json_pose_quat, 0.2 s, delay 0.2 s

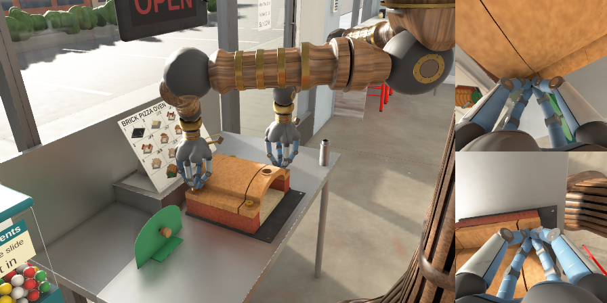R 500 -137 132, 0 1 -100, -60 80 1, 6, tips 0 -14 180, 12 -3 179, 3 11 179, -12 5 179. L 720 136 131, 0 0 -100, -97 -24 0, 6, tips 0 15 180, 11 -2 178, -4 -11 178, -12 5 178. Base. Camera 37 1026 787, 47 -77 -43, -86 -50 -4
{"right": {"position": [0.500, -0.137, 0.132], "rotation": [0.000, -0.317, 0.948, 0.004], "gripper": 0.006, "thumb": [0.000, -0.014, 0.180], "index": [0.012, -0.003, 0.179], "middle": [0.003, 0.011, 0.179], "ring": [-0.012, 0.005, 0.179]}, "left": {"position": [0.720, 0.136, 0.131], "rotation": [0.002, -0.788, 0.615, 0.000], "gripper": 0.006, "thumb": [0.000, 0.015, 0.180], "index": [0.011, -0.002, 0.178], "middle": [-0.004, -0.011, 0.178], "ring": [-0.012, 0.005, 0.178]}, "base": [0.000, 0.000, 0.000]}

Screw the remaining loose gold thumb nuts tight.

{"right": {"position": [0.501, -0.139, 0.119], "rotation": [0.000, 0.082, 0.997, -0.001], "gripper": 0.005, "thumb": [0.000, -0.012, 0.178], "index": [0.012, 0.003, 0.180], "middle": [0.000, 0.012, 0.179], "ring": [-0.012, -0.003, 0.179]}, "left": {"position": [0.721, 0.136, 0.117], "rotation": [0.002, -0.501, 0.866, -0.001], "gripper": 0.005, "thumb": [0.000, 0.012, 0.179], "index": [0.012, 0.001, 0.180], "middle": [0.003, -0.013, 0.180], "ring": [-0.013, -0.006, 0.180]}}
